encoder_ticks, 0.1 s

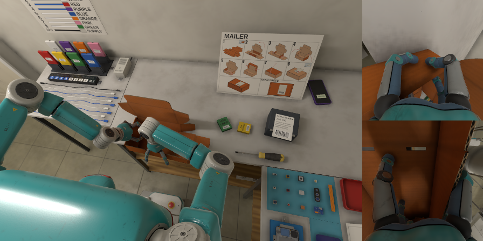R joints 46 17 -61 91 52 -96 -60, 365 -47 776, -7 1 -100, -66 75 5, 126, tips 0 -74 123, 70 0 124, 0 73 123, -73 0 123. L joints 88 29 -122 110 23 -57 1, 449 100 803, 59 -13 -79, 60 73 33, 50, tips 0 16 118, 20 0 120, 0 -47 122, -29 0 121. Torso joints 469. Base. Camera 93 -316 1653, 44 20 -87, 20 -97 -13
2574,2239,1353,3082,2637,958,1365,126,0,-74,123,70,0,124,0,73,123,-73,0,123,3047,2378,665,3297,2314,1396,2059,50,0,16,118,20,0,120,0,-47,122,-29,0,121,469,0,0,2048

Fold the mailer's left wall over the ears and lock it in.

2566,2234,1355,3035,2668,972,1324,118,0,-60,127,70,0,125,0,71,124,-60,0,128,3003,2362,655,3293,2194,1295,2125,36,0,15,118,7,0,115,0,-27,121,-26,0,120,468,0,0,2048
